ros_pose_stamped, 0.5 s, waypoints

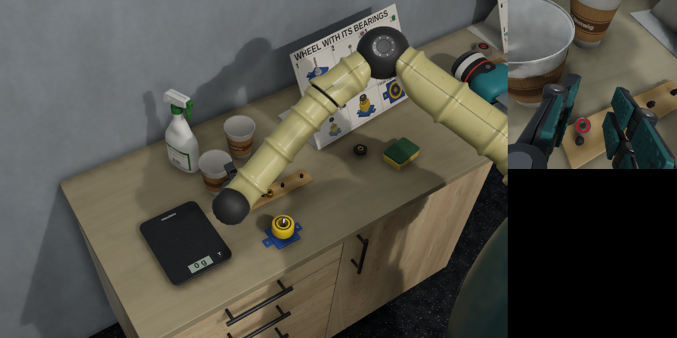R 795 -27 71, 38 -69 -62, -87 -48 1, 37. Base. Camera 188 761 1252, 39 -54 -75, -81 -58 0
pose: {position: {x: 0.7948, y: -0.0267, z: 0.0710}, orientation: {x: 0.775, y: -0.455, z: 0.376, w: 0.225}}
gripper: {position: 0.0369}
base: {forward: 0.0000, left: 0.0000, turn_left: 0.000}

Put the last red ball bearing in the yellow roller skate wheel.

pose: {position: {x: 0.7975, y: -0.0275, z: 0.0652}, orientation: {x: 0.767, y: -0.466, z: 0.375, w: 0.232}}
base: {forward: -0.0004, left: 0.0000, turn_left: 0.000}
